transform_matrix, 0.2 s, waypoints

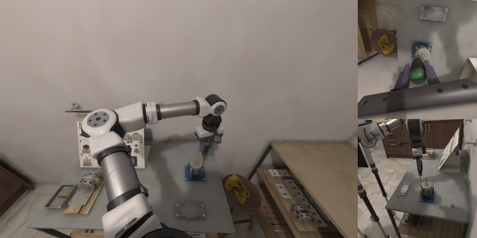R 594 -233 277, -1 0 -100, -6 100 0, 33. Base. Camera 255 -20 713, 79 -19 -58, -23 -97 0
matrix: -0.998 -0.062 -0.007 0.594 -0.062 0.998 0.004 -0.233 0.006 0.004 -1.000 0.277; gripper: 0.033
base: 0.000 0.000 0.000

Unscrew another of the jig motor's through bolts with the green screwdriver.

matrix: -0.888 0.461 -0.004 0.595 0.461 0.888 0.007 -0.235 0.006 0.004 -1.000 0.277; gripper: 0.024
base: -0.001 0.000 0.000
